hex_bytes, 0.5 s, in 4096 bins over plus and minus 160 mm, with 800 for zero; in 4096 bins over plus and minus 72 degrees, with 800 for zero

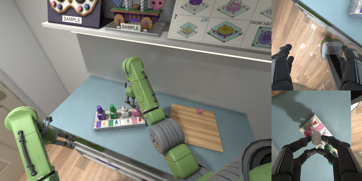R -11 546 443, 1 100 0, -55 0 -84, 21, tips 18 -19 146, 18 18 146, -18 6 142, -18 -6 142. L -391 610 218, 0 100 0, 99 0 17, 126, tips 18 74 147, 18 -74 147, -18 -74 147, -18 74 147. Base. Head -10 45. Camera 759, 0 71 71, 100 0 0

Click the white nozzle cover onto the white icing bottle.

4588CE87F8087FE6FEF398008008008008008008008008008008008008017FC802800800800000800800800800800800800800800800800800800800800800800
